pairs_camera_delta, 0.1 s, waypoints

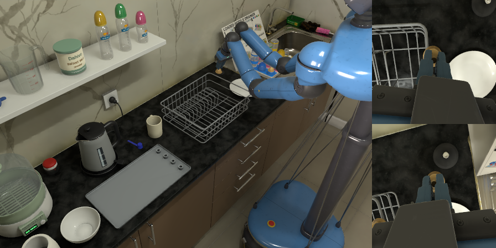R 240 -438 1946, -32 44 84, 72 -46 52, 9. L 195 -337 1831, -21 48 85, 83 -37 41, 9. Base. Camera 1152, -1 -75 -66

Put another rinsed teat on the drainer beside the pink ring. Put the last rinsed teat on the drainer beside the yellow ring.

R: position x=+0 y=-1 z=-3 rotation rx=+0.2 ry=-0.3 rz=-0.1 grip=-2 | L: position x=+0 y=+0 z=-3 rotation rx=+0.0 ry=+0.4 rz=+0.2 grip=-1 | base forward=-7 left=-64 turn_left=-10.3
